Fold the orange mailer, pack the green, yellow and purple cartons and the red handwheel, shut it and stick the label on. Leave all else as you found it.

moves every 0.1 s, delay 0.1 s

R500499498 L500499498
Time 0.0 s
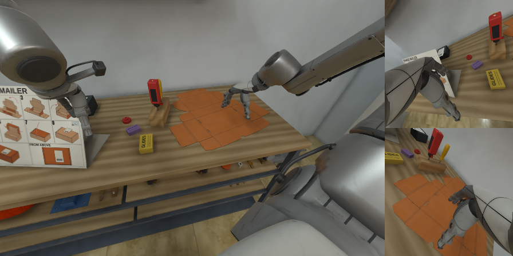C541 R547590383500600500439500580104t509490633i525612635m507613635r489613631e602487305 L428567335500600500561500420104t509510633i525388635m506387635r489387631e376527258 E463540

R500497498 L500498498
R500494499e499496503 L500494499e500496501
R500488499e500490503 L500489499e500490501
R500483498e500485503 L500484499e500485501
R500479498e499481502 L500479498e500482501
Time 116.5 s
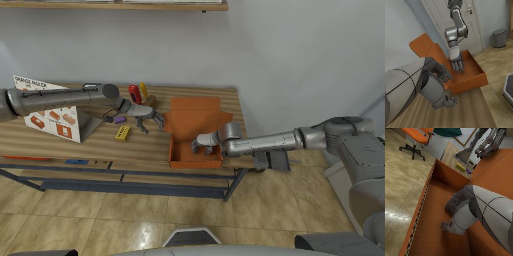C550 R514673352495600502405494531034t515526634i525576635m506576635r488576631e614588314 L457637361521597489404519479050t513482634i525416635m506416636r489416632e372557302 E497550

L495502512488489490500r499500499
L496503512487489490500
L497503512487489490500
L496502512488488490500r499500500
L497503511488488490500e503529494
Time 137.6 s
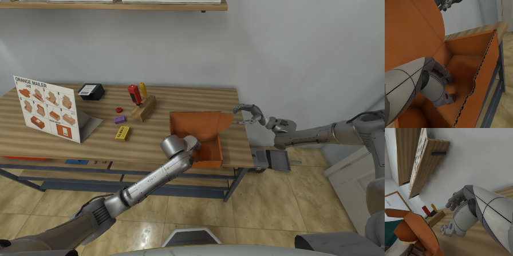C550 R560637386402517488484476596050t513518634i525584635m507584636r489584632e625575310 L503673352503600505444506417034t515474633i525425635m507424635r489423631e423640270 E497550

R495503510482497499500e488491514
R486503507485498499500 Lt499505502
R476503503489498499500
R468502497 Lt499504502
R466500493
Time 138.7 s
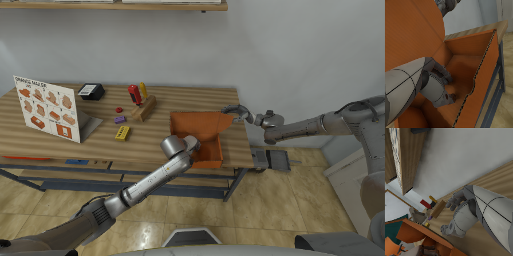C550 R545639386403514481480499598050t513518634i525584635m507584636r489584632e620572316 L503673352503600505444506417033t515474634i525425635m507424635r489423631e423640270 E497550

R500501480500502500500e512495491
R502503474500504500500e516495487
R501504474500506500500
R498506474500507500500t500498500
R494506475500507500500
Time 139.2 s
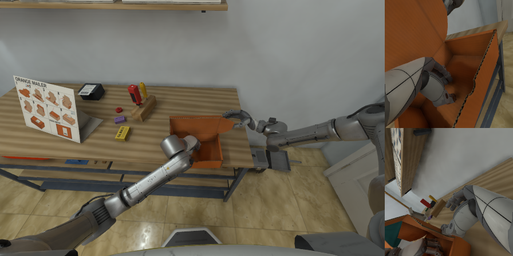C550 R546640377402514487486499599047t514520634i525584635m507584636r489584632e627570310 L503673352503600505444506417033t515474634i525425635m507424635r489423631e423640271 E497550

R487504479500507500500t499495501
R480500484500506500500t499493501
R476496493t499492501
R474493500499501500500t499492501e493500508
R473493505e489500512
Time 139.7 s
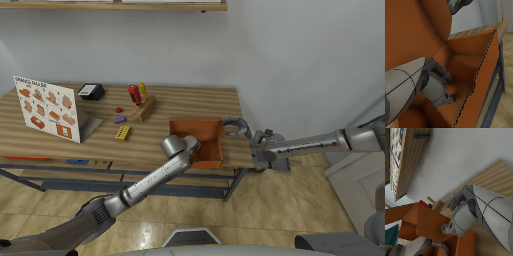C550 R539641368401514498497499600048t514520634i525584635m507584636r489584632e631573304 L502673352503600505444506417033t515474634i525425635m507424635r489423631e423640271 E497550

R474496507t500501500i500498500m500498500r500498500e488503512
R481498505t500505500m500499500 Lt499505501
R490499502t501514498i500494499m500497499r500496500
R494500501t501508499i500497500m500499500r500495500
R494500501t500507499i500497500m500497500r500495500
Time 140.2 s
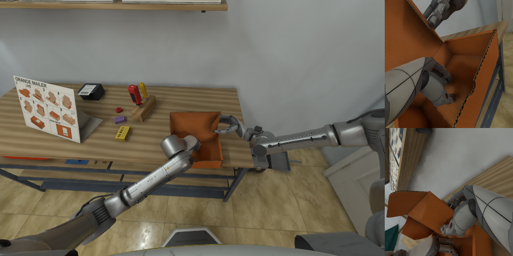C550 R529639370401514497497500600045t514520634i525581635m506582635r489582632e627573308 L503673352503600505444506417033t515474634i525425635m507424635r489423631e423640271 E497550

R494500501t500504500i500498500m500497500r500495500
R494500501t500504500i500497500m500496500
R495500501t500504500i500497500m500497500r500497500
R495500501i500497500m500497500r500497500 Lt499505501
R495500501t500504499i500496499m500497499r500496500
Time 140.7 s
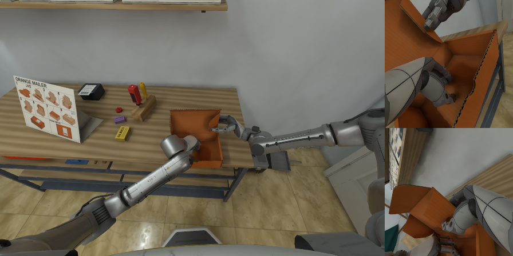C550 R527640370401514497497500600033t515528633i525576635m506577635r489575632e626574309 L503673352503600505444506417033t515474634i525425635m507424635r489423631e423640271 E497550

R495501501t500504499m500497499
R495501501t500504500r500497500
R495500501t500503500
R495500501i500498500m500499500
R496500502t500504499i500497500m500498500r500497499
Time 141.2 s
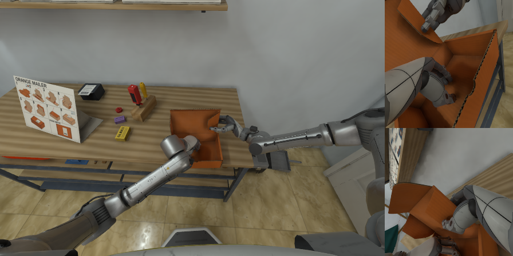C550 R525640371401514498498500600026t516532633i525573634m506574634r489571632e625575310 L503673352503600505444506417033t515474634i525425635m507424635r489423631e423640271 E497550

R496501502t500505499i500496500m500497500
R496501502t500507499i500496500
Rt500507498i500496499m500497500
R497500502t500507498i499495499m500497500r500499500
Rt500507498i499494499m500497500r500499500
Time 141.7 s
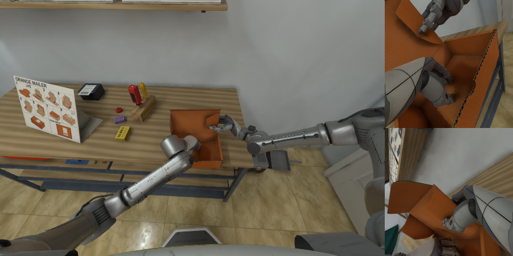C550 R524640372401514498498500600017t516537632i525569634m506570634r489568631e624575311 L503673352503600505444506417033t515474634i525425635m507424635r489423631e423640271 E497550

Rt500508498i499494499m500497499r500499500
R499500500t499508498i500494498m500497499r500498500
Rt499509497i500494498m500497499
Rt499509497i499493498
Rt499509498m500497500r500498499
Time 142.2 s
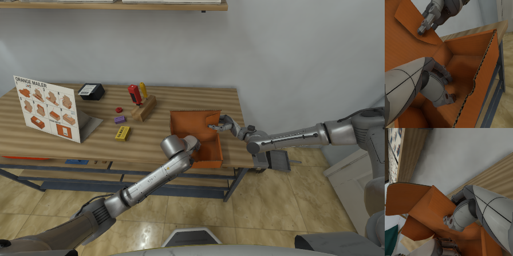C550 R524640372401514498498500600006t517542631i524564634m506565633r489565631e624576311 L503673352503600505444506417033t515474634i525425635m507424635r489423631e423640271 E497550

Rt499510497i499492498
Rt499511496i499491497m500496499
R499500499t499513495i499489497m500495498
Rt499515494m500495498r500499500
R500500498t499516494i499489496m500495498
R500500498t499518493i499489496m499494498
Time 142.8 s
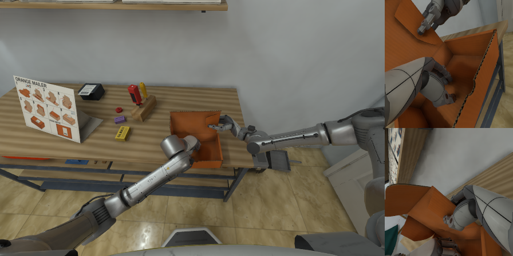C550 R524640372401514498498500600005t517542632i524563634m507564634r489564630e624575311 L503673352503600505444506417033t515474634i525425635m507424635r489423631e423640271 E497550

R500500498t498513495i499491497m499495498 Lt499504501
R500500498t498507497i499495498m500497499
R500500498t499502499i500498499m501499499r500499500
R500500498t500501500i500500499m501500500r500500499
Rt500501500i500501500r500501500
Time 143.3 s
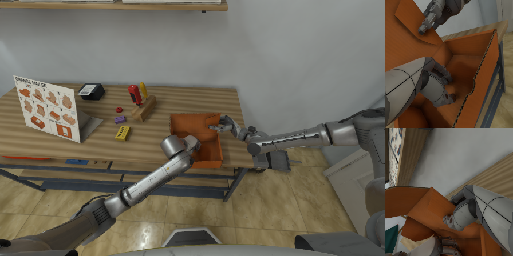C550 R524640371401514498498500600007t517541632i525563634m507564634r489565631e625575310 L503673352503600505444506417033t515474634i525425635m507424635r489423631e423640271 E497550

R502500499t500501500m499500500
R505500497t500500499m500500499
R509500496t500500499i500501500m500501499r500501500 L498513499t499507501i500497500m500498500r500498500
R515500496t500497499i500504500m500504499r500504499 L499504499501498499500t499508501m500497500r500497500
R522500495t500497500i500503500m500502500r500502499e509493493 L500494499501496499500t498509501
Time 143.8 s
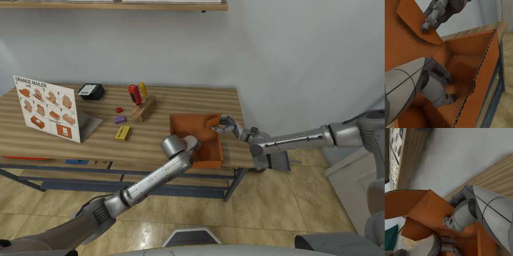C550 R528640369401514498498500600014t517538632i525567635m507568634r489569631e627575308 L503673352503600505445506417036t514474634i525422635m507422635r489422631e424641270 E497550

R532499495t499493500i500506500m500505500r500505500e512491490 L501492500502490499500
R537498495502500500500t499493501i500505500m499505500e513491488 L503493501502485500500t500501500e515503497
R529498495508497498500t498490501i500507500m499507500r500506501e508497491 L504498501501482500500t501496499e513500503
R515498497513494496500t498491501i500508501m500508501r500507500e502502497 L504500502500482500500e512499507
R507499498516493495500t498490501i500509501m500509501r500509500e498504501 L504501503500482500500e513498509
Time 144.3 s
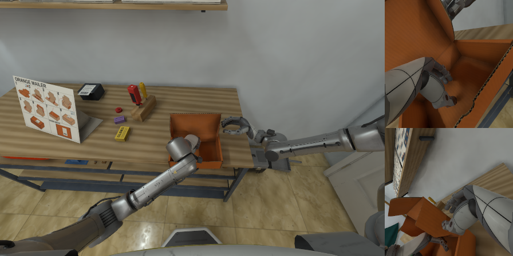C550 R542640367401516496495492600032t515527633i525575635m506576634r489575631e632571303 L504671352502600507465507406042t514479634i525422635m507421635r489420631e428642269 E497550

R507499498517493495500t498490501i500510501m500510501r500510500 L505500504500482500500t500499500e513497511
R507498497517493495500t498489500i500510500m500510500r500511500 L505499503500482500500e514496512
R508498497516493496500t498489500i500511500m500511500r500511500 L504499503501483500500e514496512
R508497497517493496500t498490500i500510500m500510500r500510500 L503499510501487500500e514495513
R507498497517493495500t499493500m500506500 L501500517500492501500e513494515
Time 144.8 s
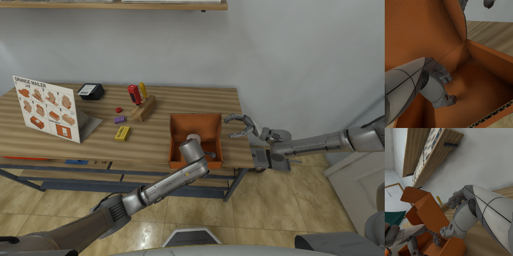C550 R547640366404527490480464591065t512511634i525592636m506592635r489592631e632572303 L507671355501600508497508400040t514478634i525422635m507421635r489420631e435641273 E497550

R507499497516493495500 L500499523
R507498498516493495500 L499500525
R507497497517492495500 L499499527
R507497497517492495500 L498497523t500502500i500497500m499498500r500498500
R508498496516493495500 L495491502t499505500i500494500m500494500r500495500e494495508
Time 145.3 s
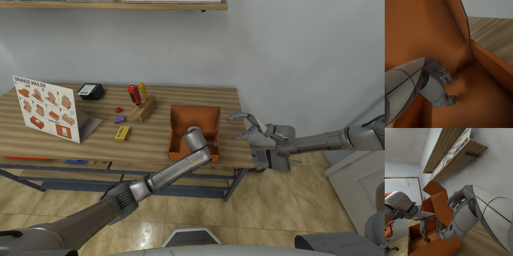C550 R551639364409540488464441572074t511506634i525596636m506596635r489597631e632572303 L507671368499600507501507400040t514478634i525422635m507421635r489420631e440637281 E497550

R508498496516493496500 L492482481501500499500t499508500i500491500m500491500r500491500e480497503
R507497496517493496500 L489470473t498510500i500490500m500490500r500490500e476497502
R506497496517493495500 L486461475t498511500i500489500m500489500r500489500e479495506
R507498497516493495500 L483460477499502500500t499509500i500492500m500492500r500492500e481495505
R508498497515493495500 L482464478499503501500m500495500e483496502
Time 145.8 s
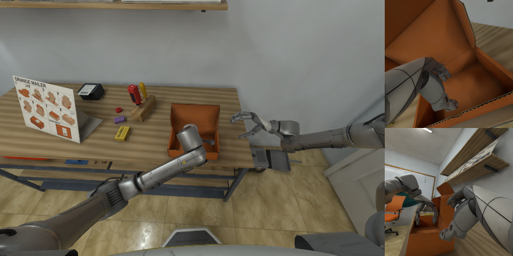C550 R556639363415551491451426546074t511506634i525596636m506596635r489597631e632571303 L502657360500600508501508400067t512491634i525407635m507407635r489406631e432635284 E497550

R504498497509495497500 L487477486
R501499498503498499500
hold
hold
hold
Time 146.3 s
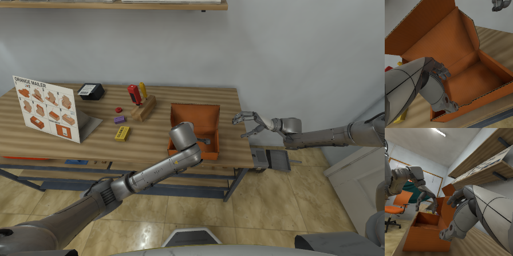C550 R558639363417555492446423534074t511506634i525596636m506596635r489597631e631571304 L498649355500600507499507400074t511494634i525404635m507404635r489404631e427634284 E497550

hold
R498498498 L498499498
R498497497 L497499499
hold
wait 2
R503499498507497498500 L484495486500508500500
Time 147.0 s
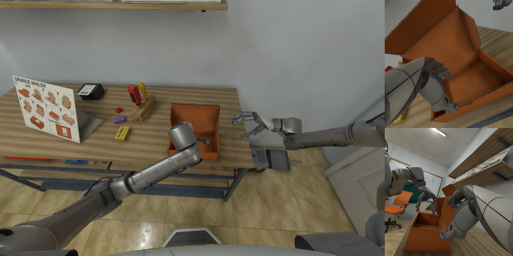C550 R558639362417555492446423535074t511506634i525596636m506596635r489597631e632570303 L498649355500600507499507400074t511494634i525404635m507404635r489404631e427634284 E497550

R506498496514494496500 L469490473500515500500
R506497495517493495500 L461489468500518499500
R506497494517494494500 L460490469500518499500e443489478
R507498494514494493500 L457491475499515500500
R506498495510496491500e503486500 L454492481499512500500
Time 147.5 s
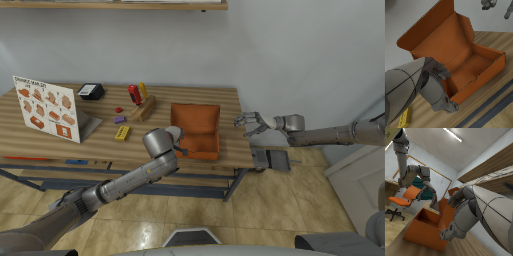C550 R562639361422563500437423509074t511506634i525596636m506596635r489597631e634568302 L481645342502600508473508404074t511494634i525404635m507404635r489404631e400630273 E497550

R505499495505499487500e505478499 L452494488499509500500
R504497493501502483500 L449495493500507500500
R503497492499503481500 L448496495500506500500
R503497492498503481500 L449496496500505500500
R503498493498503482500 L454496497500504500500
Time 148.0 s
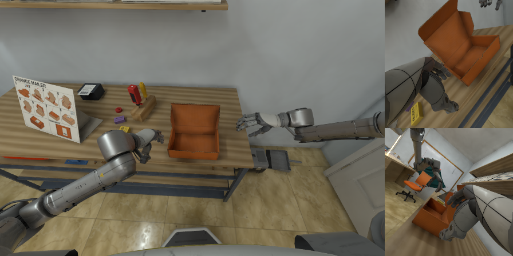C550 R565639359440580503420440505075t511506634i525596636m506596635r489597631e637556300 L458643338503600507460507409074t511494634i525404635m507404635r489404631e378620261 E497550

R503498493499504482500 L462497498500504500500
R504498492499504482500 L478498498
R503498492498504482500
R503498493498505483500
R503499494498507486500
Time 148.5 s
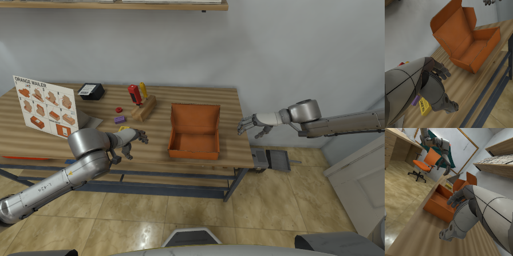C550 R568640355470595504406470513075t511506634i525596636m506596635r489597631e639543297 L443641337503600507455508411074t511494634i525404635m507404635r489404631e366609252 E497550

R503499495498512491500
R502499495499516496500
R502498495499518498500
R502499495499518498500
R502499496499518498500
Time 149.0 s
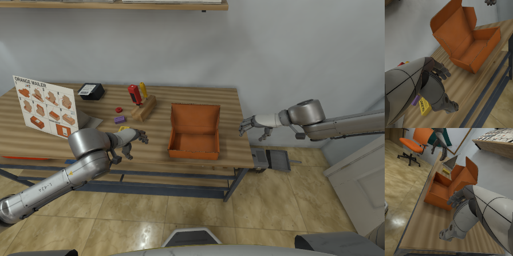C550 R570640353487599505409486539075t511506634i525596636m506596635r489597631e643538290 L443641337503600507455507411074t511494634i525404635m507404635r489404631e366609252 E497550

R502499496499518499500
R502499496499519499500
R502499496499519498500 L499499499
R502499496500518498500
R502499496500518498500
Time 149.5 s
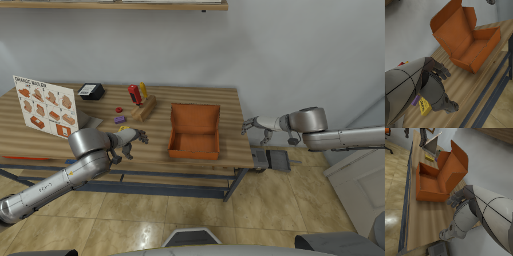C550 R572640351492599506428490568075t511506634i525596636m506596635r489597631e648544282 L443641337503600507455507411074t511494634i525404635m507404635r489404631e366609252 E497550

R502499496499519498500
R501499497499517498500
R500499498500511499500
hold
hold
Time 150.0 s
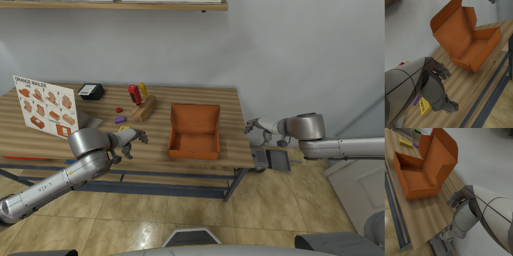C550 R573640351496600506448493585075t511506634i525596636m506596635r489597631e649548279 L443641337503600507455507411074t511494634i525404635m507404635r489404631e366609252 E497550

hold
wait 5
R500500499 L500500499
hold
R500500499 L500500499
hold
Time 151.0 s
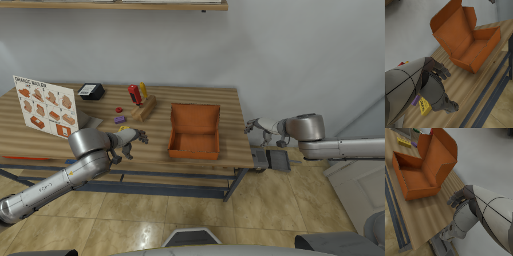C550 R573640350496600507448492585075t511506634i525596636m506596635r489597631e649548279 L443642337503600507455507411074t511494634i525404635m507404635r489404631e366609252 E497550

hold
L490501509499498500500t500501500i500498500m500499500r500498500
L480504520499495500500t499505500i500495500m500495500r500495500
R500499499 L472506528500493500500t499508500i500492500m500492500r500492500
L468506532501492500500t498510500i500490500m500490500r500491500
L466506533500492500500t498510500i500493501m500489500r500491500
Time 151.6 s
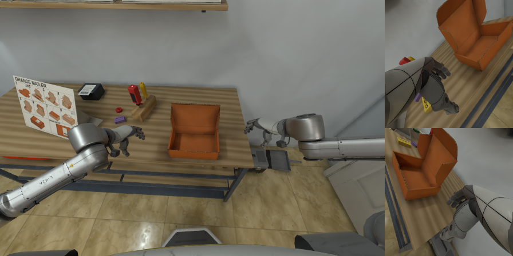C550 R573640351496600507448492585075t511506634i525596636m506596635r489597631e649548279 L436643345503600506460506408084t510499634i525399635m507399635r489399631e365607254 E497550

L466506533500492500500t499508499i500493500m500491500r500493500
L466506533501492500500i500496499r500494500
L466506534501492500500
L466507534500491501500
L466506534500491501500i500496499
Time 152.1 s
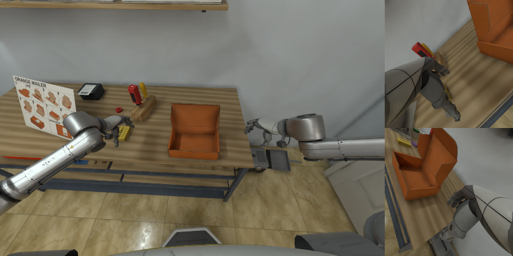C550 R573640350496600507448492585075t511506634i525596636m506596635r489597631e649548279 L418647363502600506474506404104t509510633i525392636m507387636r489387631e365605260 E497550

L467507533501492501500
L467506532501492501500
L470505529501493501500
L476504524501494500500
L486502513
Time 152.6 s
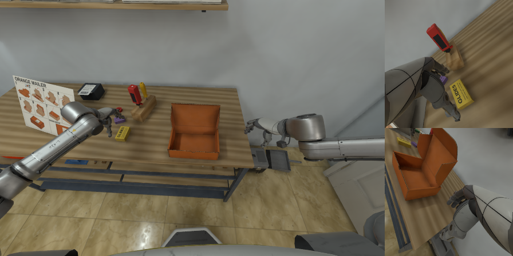C550 R573640350496600507448492585075t511506634i525596636m506596635r489597631e650548279 L399651382501600505489505401104t509510633i525388635m507387636r489387631e369604271 E497550

hold
L500499499
hold
hold
L500500499
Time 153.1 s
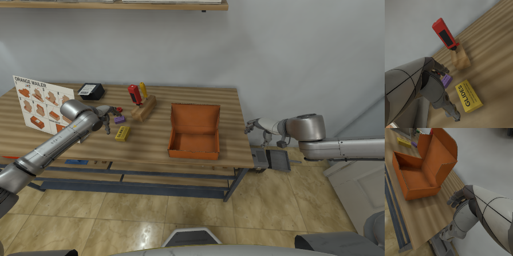C550 R573640350496600507448492585075t511506634i525596636m506596635r489597631e650548279 L397652385501600506491506401104t509510633i525388635m507387636r489387631e370604271 E497550

hold
hold
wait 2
L505510499
L510522499
L512529499
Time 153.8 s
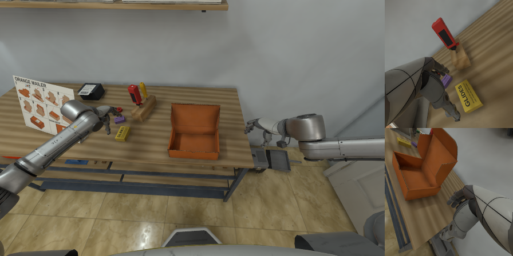C550 R573640350496600507448492585075t511506634i525596636m506596635r489597631e650548279 L397653385501600506491506401104t509510633i525388635m507387636r489387631e370605271 E497550

L510529499
L507526498
L502522498
L500519499
L500518499e506505503
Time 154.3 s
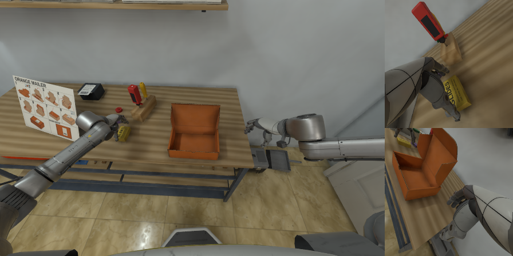C550 R573640350496600507448492585075t511506634i525596636m506596635r489597631e649548279 L402669384501600505491505401104t509510633i525388635m507387636r489387631e377614271 E497550

L500511499
hold
hold
Lt501496501i500501501m500502500r500502500
Lt501493501i500504501m500505500r500505500
Li500505501r500505500
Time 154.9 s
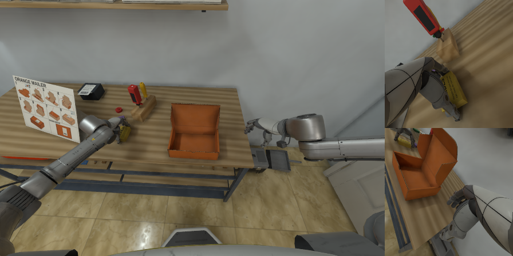C550 R573640350496600507448492585075t511506634i525596636m506596635r489597631e649548279 L402673385501600506491506401104t509509633i525388635m507387636r489387631e378614271 E497550

Lt501496500i500505500m500505500r500505500
Lt501496500m500505500r500506500
Lt501496500i500503499m500505500r500506500
Lt501496500i500504500m500505500r500506500
Lt500501500i500505500m500505500r500506500
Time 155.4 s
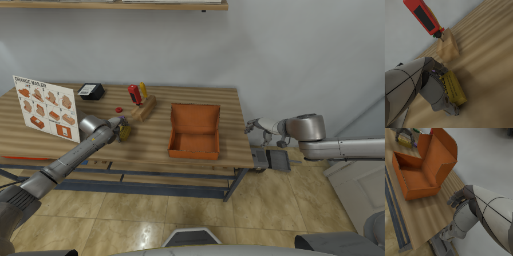C550 R573640350496600507448492585075t511506634i525596636m506596635r489597631e649548279 L402673384501600506491506401089t510501634i525396635m507396635r489397631e378614271 E497550

Li500501500m500500499r500500501
Lt501484501i500506501m500502500r500502500
Lt502468500i500512501m500506500r500503500
Lt502460497i499522500m500511500r500505500
Lt502462497i499523500r500507501
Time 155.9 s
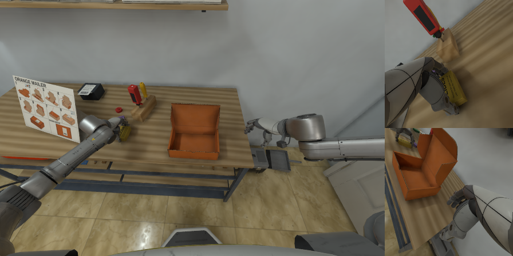C550 R573640350496600507448492585075t511506634i525596636m506596635r489597631e649548279 L402673384501600506491506401085t510499634i525398635m507398635r489398631e378614271 E497550

Lt502463497i499524500m500513500r500508501
Lt501463496m500512499
Lt501462496r500506500
Lt502462496i498522500
L499496499t501462497
L500483499t501462497r500506500
L501468498t501462497i499522500
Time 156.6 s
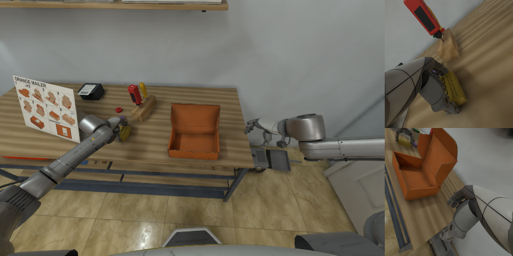C550 R573640350496600507448492585075t511506634i525596636m506596635r489597631e650548279 L402672384501600506491506401083t510499634i525400636m507400635r489399631e378614271 E497550

L507458494t501461497r500507500
L515457489t501461497
L527468481t501461497
L537481474t501461497
L542489471499499500500t501461497
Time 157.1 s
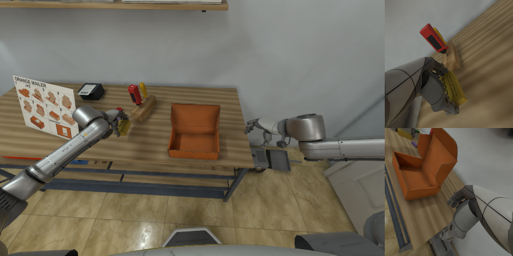C550 R573640350496600507448492585075t511506634i525596636m506596635r489597631e650548279 L410654379501600506491506401083t510499634i525400636m507400635r489400631e373609269 E497550

L543490470t501461497
L544491470t501461497
L544491470t501461497
L544491470t501461497
L544490470t501461497e515513503
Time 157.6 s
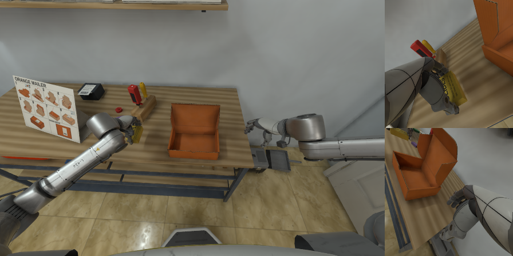C550 R573640350496600507448492585075t511506634i525596636m506596635r489597631e649548279 L433649363500600506493506400083t510499634i525400636m507400635r489400631e377617265 E497550

L544490470t501461497e517513505
L544491470t501461497e521515507
L544491470t501461497e525516508
L543491470t501461497e527516509
L539491473500500500500t501461497e527514510
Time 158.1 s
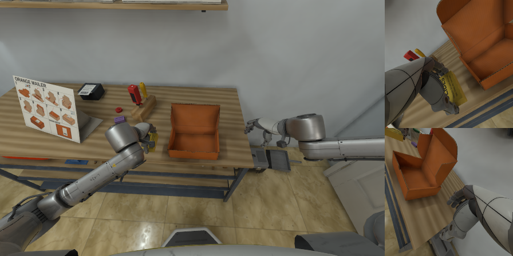C550 R573640350496600507448492585075t511506634i525596636m506596635r489597631e649548279 L458644346500600506493506400083t510499634i525400636m507400635r489400631e390627267 E497550

L532493477t501461497e524512509
L519495486499500500500t501461497e515506507
Lt501461497
Lt500461497
Lt500461497
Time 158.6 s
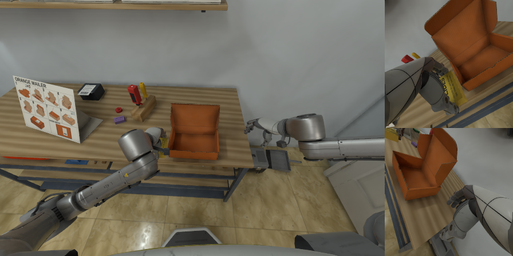C550 R573640350496600507448492585075t511506634i525596636m506596635r489597631e649548279 L467642340500600506493506400083t510499634i525400636m507400635r489400631e396630270 E497550

Lt500461497
Lt500461497
Lt500461497i499521500
Lt500461497
Lt500461497
Lt500461497
L502500499t500461497
L514501501t500461497
L527502504t500461497
